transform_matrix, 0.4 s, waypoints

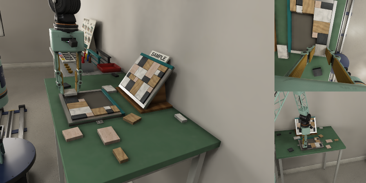R 434 -475 59, 0 0 -100, -100 0 0, 50. Base. Camera 309 -1283 384, 46 80 -38, 88 -47 8
matrix: -0.001 -1.000 -0.002 0.434 -1.000 0.001 0.002 -0.475 -0.002 0.002 -1.000 0.059; gripper: 0.050
base: 0.000 0.000 0.000

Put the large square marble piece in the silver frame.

matrix: -0.001 -1.000 0.000 0.434 -1.000 0.001 0.002 -0.475 -0.002 0.000 -1.000 0.048; gripper: 0.046
